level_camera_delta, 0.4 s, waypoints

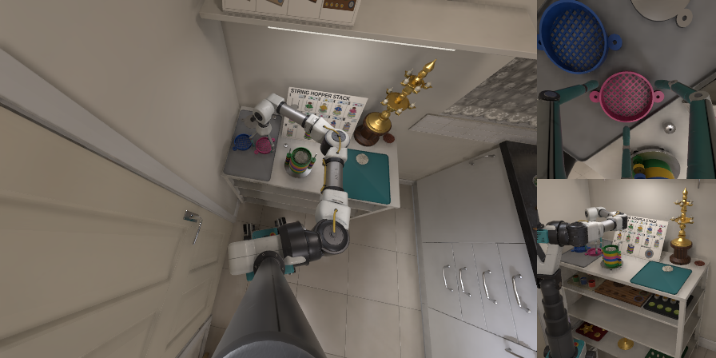R -27 978 574, 0 100 0, 99 0 17, 120, tips 0 -66 199, 57 33 200, -58 33 199. Base. Camera 1014, 0 94 33, 100 0 0

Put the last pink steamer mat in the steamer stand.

R500514501500500500501t500500500i500500500m500500500 B500500500
